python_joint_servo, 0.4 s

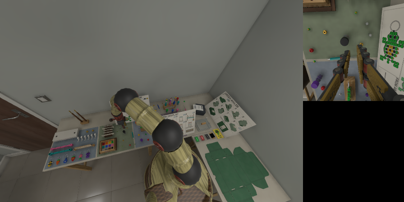R joints -29 37 38 77 -1 28 126, 549 289 124, -1 -1 -100, 99 -11 -1, 16. Torso joints 423. Base. Camera 50 171 1107, 58 -21 -79, -33 -94 0
arm.servo_j([-0.510, 0.643, 0.668, 1.341, -0.011, 0.497, 2.197])
arm.gripper.move(0.016)
torso.move(0.423)
base.move(0.000, 0.000, 0.000)

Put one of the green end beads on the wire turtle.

arm.servo_j([-0.611, 0.863, 0.590, 1.125, 0.003, 0.563, 2.286])
